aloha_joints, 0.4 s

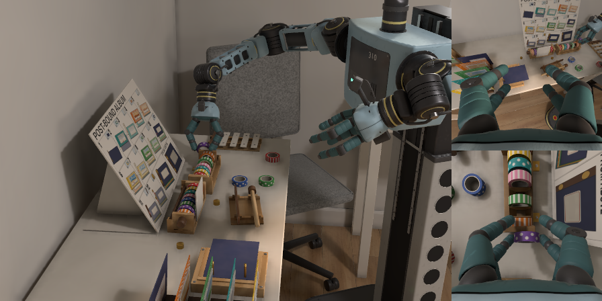R joints 59 69 -72 101 -86 59 -129, 496 -257 65, 19 42 -89, 90 -43 0, 36, tips 19 -26 131, 19 26 131, -19 28 131, -19 -28 132. L joints 62 126 -59 132 150 -40 38, 401 329 318, 65 -54 -53, -64 -77 0, 56, tips 19 36 131, 19 -36 131, -19 -36 131, -19 36 131. Torso joints 683. Base. Camera 942 1350 814, -28 -87 -42, -95 31 0
[1.089, 2.202, -1.024, 2.303, 2.609, -0.690, 0.659, 0.50, 0.019, 0.036, 0.131, 0.019, -0.036, 0.131, -0.019, -0.036, 0.131, -0.019, 0.036, 0.131, 1.034, 1.197, -1.262, 1.760, -1.497, 1.030, -2.254, 0.32, 0.019, -0.026, 0.131, 0.019, 0.026, 0.131, -0.019, 0.028, 0.131, -0.019, -0.028, 0.132, 0.683, 0.000, 0.000, 0.000]

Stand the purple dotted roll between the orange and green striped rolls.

[1.088, 2.201, -1.024, 2.302, 2.609, -0.689, 0.659, 0.51, 0.019, 0.037, 0.131, 0.019, -0.037, 0.130, -0.019, -0.036, 0.131, -0.019, 0.037, 0.131, 1.001, 1.247, -1.195, 1.816, -1.340, 0.922, -2.325, 0.32, 0.019, -0.026, 0.131, 0.019, 0.027, 0.131, -0.019, 0.016, 0.128, -0.019, -0.015, 0.129, 0.683, 0.000, 0.000, 0.000]
